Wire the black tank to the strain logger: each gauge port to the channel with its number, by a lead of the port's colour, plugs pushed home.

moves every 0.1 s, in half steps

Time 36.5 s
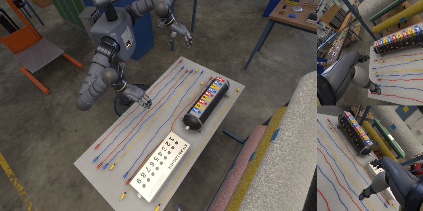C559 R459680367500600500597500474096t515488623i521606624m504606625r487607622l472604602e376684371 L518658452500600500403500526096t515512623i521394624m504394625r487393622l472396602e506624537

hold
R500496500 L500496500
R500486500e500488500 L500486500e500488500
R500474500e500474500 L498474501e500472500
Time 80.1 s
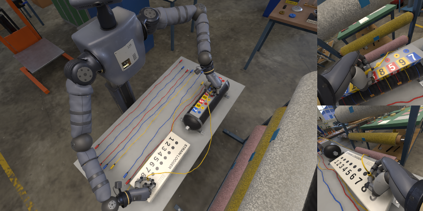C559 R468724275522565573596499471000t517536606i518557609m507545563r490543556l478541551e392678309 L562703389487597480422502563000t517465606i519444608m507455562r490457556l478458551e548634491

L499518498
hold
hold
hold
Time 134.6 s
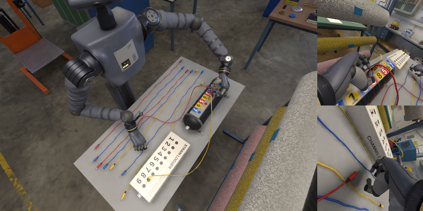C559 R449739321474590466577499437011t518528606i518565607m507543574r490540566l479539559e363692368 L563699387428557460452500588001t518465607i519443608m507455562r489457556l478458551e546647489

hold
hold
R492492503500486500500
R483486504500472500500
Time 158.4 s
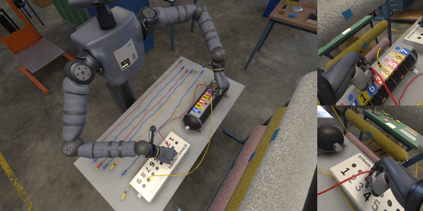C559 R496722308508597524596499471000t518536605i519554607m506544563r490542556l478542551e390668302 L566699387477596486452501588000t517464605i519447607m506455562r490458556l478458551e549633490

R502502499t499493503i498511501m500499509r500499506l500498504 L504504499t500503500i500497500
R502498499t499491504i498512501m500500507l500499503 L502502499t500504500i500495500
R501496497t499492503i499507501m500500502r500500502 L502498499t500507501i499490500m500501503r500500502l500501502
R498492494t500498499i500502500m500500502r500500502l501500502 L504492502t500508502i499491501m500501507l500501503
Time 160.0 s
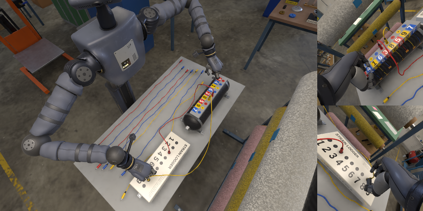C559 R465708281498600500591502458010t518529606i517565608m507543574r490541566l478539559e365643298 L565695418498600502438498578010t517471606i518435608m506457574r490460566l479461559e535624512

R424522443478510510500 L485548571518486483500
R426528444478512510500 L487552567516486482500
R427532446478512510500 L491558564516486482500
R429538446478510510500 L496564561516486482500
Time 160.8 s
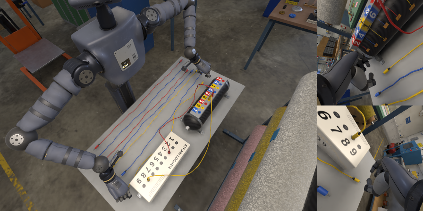C559 R434725257480593469582499443010t517529606i517565608m507543574r490541566l478539559e358636301 L564722445522593528421500562010t517471606i518435608m506457574r490460566l478461559e535629512

R473562475489504505500 L512576511508492490500
R485554486494502502500 L511562502505496494500
R492546496 L506552501
R497528499 L503534501
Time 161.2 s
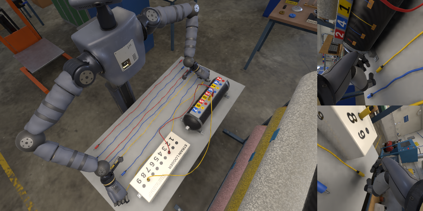C559 R429736253477591465581498442010t518529606i517565608m507543574r490541566l478539559e359644302 L566735446526591533419502558010t517471606i518435608m506457574r490460566l478461559e540637504

L500514500
R500502500
hold
hold
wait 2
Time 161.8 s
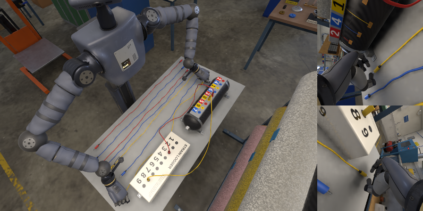C559 R429739253477591465581498442010t518529606i517565608m507543574r490541566l478539559e360645303 L566738446526591533419502559010t517471606i518435608m506457574r490460566l478461559e540638503

L499498503
L498496504
L497498502
hold
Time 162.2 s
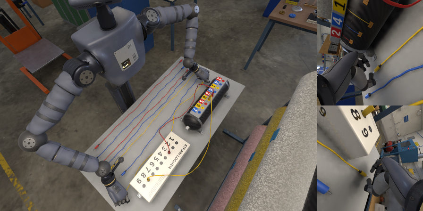C559 R429739253477591465581498442010t518529606i517565608m507543574r490541566l478539559e360645303 L566738447526591533419502559010t517471606i518435608m506457574r490460566l478461559e540638503

hold
hold
R503508505498492501500 L495508493
R508516512498484501500 L489516488500502500500
R509520513501482502500 L488520486
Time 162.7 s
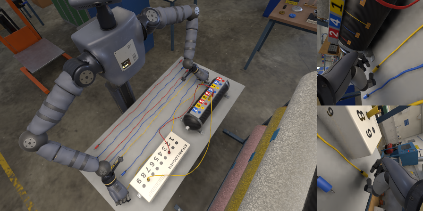C559 R430740254479590463585498447010t518529606i517565608m507543574r490541566l478539559e360646303 L565740445526591533419502559010t517471606i518435608m506457574r490460566l478461559e540640502

R510520510501484502500 L489520488500502500500
R507518507500490500500 L493520493
R502516503 L496516498
R498512501 L500512500
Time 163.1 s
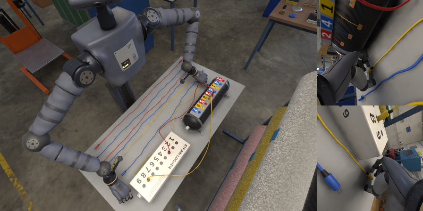C559 R432744256481591462589499454010t518529606i517565608m507543574r490541566l478539559e360649304 L563744444526591533420502560010t517471606i518435608m506457574r490460566l478461559e541643499

R498508501 L500508500
R500506500 L500504500
hold
hold
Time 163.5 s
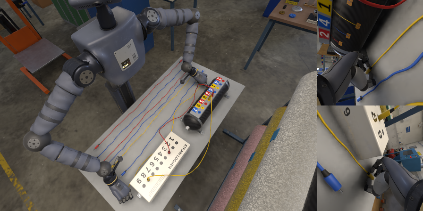C559 R432745255482590462589498453010t517529606i518565607m507543574r490541566l478539559e361650304 L563745444527591533420502560010t517471606i518435607m506457574r490460566l478461559e541644499

Li499499500
hold
R498504501t500504500i500496500 L500502500500494500500t500495500i500504500
R499502503 L502500499500486500500
Ri500495500 L502500499500486500500
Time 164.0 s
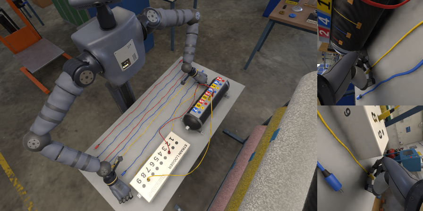C559 R432745256482591462589498454006t517531606i518562607m507543574r490541566l478539559e360649304 L563745444525591534417502556005t517467606i518437607m506457574r490460566l478461559e541644498

Rt500503500i500496500 L502502499500492500500i501505500
R498500501i500496501 Lm500500501
Ri500496501 Lt500499500i500504500
Rt500502500i500496500 Lt501502500i499500500
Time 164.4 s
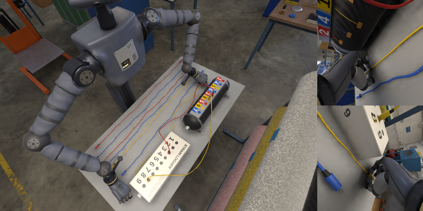C559 R432745256482591462589498454002t517534606i518558608m507543574r490541566l478539559e360649304 L563745444524591534415502553002t517466606i518442607m506457574r490460566l478461559e542645497

Rt500500499i500499499 Lt501500499i500501499m500500499r500500499l500500499
Rt501502498i501498498m500500498r500500498l501500498 Lt501498499i501502499m500500497r500500497l501500497
R500494500t501506497i501495497m500500497r500500497 L498496501t501494497i501506497
R503478498t501508496i501493496m500500497l501500497 L500484500t501490495i502510495m500500497r500500497l501499497
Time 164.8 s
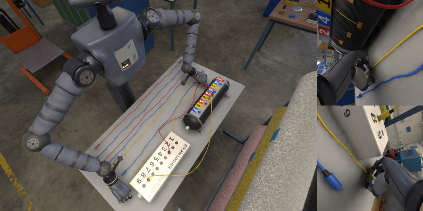C559 R432744256481591462588499453001t518535606i519557607m507543572r490541564l479539558e360649304 L563744444523591535415502553001t518465605i519442607m506457572r490460563l479461557e542645498

R508458497t501504498i501496498m500500497r500500497 L500468500m500500497r500500497l501499497
R513442501t501505498i501494498m500500497r500500497l501500497 L495450503499500503500t501495498i501505498m500500497r500500497
R524434510506498498500m500500497 L489432502494504509500t500497498i500504498m500500497r500500497l500500498
R537428523515498494500m500500497r500500497l500501498 L486416497484508516500m500500497r500500497l500500498
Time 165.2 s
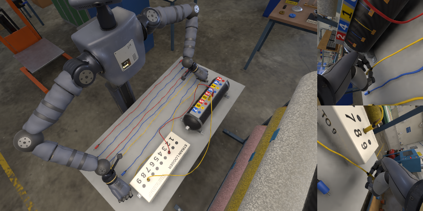C559 R436731257483592465589499454000t518535606i519557608m507543568r490540561l479539554e359641302 L562732444520593531416500554001t518465605i519442607m506457568r490460560l479460554e540638504

R548428538523498491500t500506498m500500497l500500498 L487408492479510522500t500494498i501507497m500500497l500500498
R557432551528496488500 L490408485478512525500m500500497r500499498l500499498
R561438558530496487500i501494497m500500497r500501497l500501498 L495412479476512526500t501492497i502508496m500500497
R563446561530496487500t501508497i501493496m500501498 L498418472476510526500t501491496i502509495m500499498r499499499
